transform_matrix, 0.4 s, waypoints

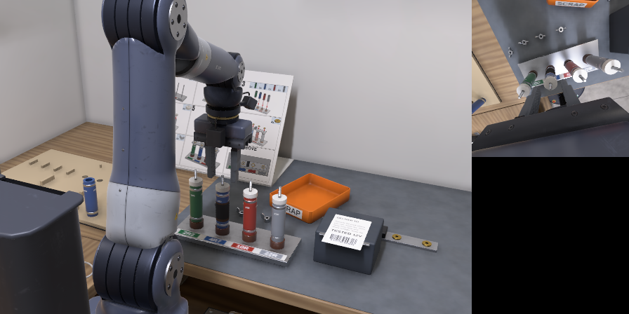R 426 32 158, 0 0 -100, 0 -100 0, 42. Camera -504 -400 652, 84 36 -41, 40 -92 1
matrix: 1.000 0.005 -0.003 0.426 0.005 -1.000 0.000 0.032 -0.003 0.000 -1.000 0.158; gripper: 0.042

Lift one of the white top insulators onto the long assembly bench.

matrix: 1.000 0.005 -0.002 0.426 0.005 -1.000 0.001 0.031 -0.002 -0.001 -1.000 0.133
